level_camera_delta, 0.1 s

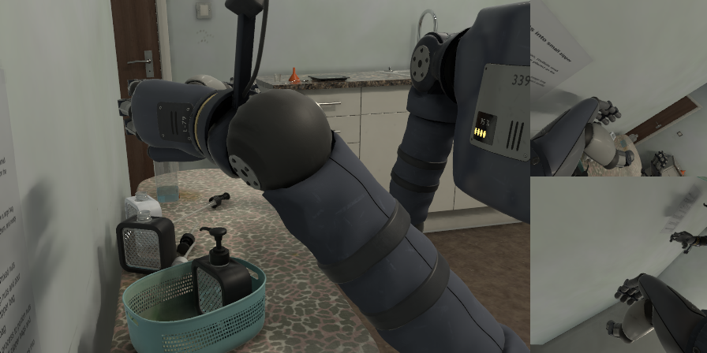R -52 93 1107, -27 -94 22, -46 -8 -88, 42, tips 15 19 124, 21 75 126, 4 75 126, -12 76 122, -27 78 109. L -86 52 536, 5 -2 100, 100 -1 -5, 63, tips 15 -8 124, 21 -86 126, 4 -86 125, -12 -87 122, -26 -84 111. Camera 1126, -1 27 96, 100 3 0

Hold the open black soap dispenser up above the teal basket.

R477511488473490481501t500500500i500500499m500500500r500500500l500500500 L500500500500500500501t500500500i500500500m500499500r500500500l500497499
